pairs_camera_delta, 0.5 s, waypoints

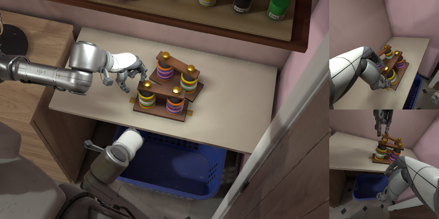R -132 116 1265, -22 29 93, 62 -69 36, 44, tips 12 9 134, 16 92 135, 7 47 80, -11 43 71. L -95 -82 1264, 15 58 80, -75 59 -28, 27, tips 14 -20 134, 16 -81 135, 7 -47 80, -11 -43 71. Base. Camera 1287, 2 -45 -89

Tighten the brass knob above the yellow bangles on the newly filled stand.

R: position x=+0 y=+0 z=+0 rotation rx=+0.1 ry=+0.0 rz=+0.0 grip=-1 thumb thumb_x=+0 thumb_y=+0 thumb_z=+0 index index_x=+0 index_y=+0 index_z=+0 middle middle_x=+0 middle_y=+0 middle_z=+0 ring ring_x=+0 ring_y=+0 ring_z=+0 | L: position x=-47 y=+34 z=-25 rotation rx=-14.0 ry=+7.9 rz=-11.0 grip=+1 thumb thumb_x=+0 thumb_y=+0 thumb_z=+0 index index_x=+0 index_y=+0 index_z=+0 middle middle_x=+0 middle_y=-1 middle_z=-1 ring ring_x=+0 ring_y=+0 ring_z=+0 | base forward=+0 left=+0 turn_left=+0.0
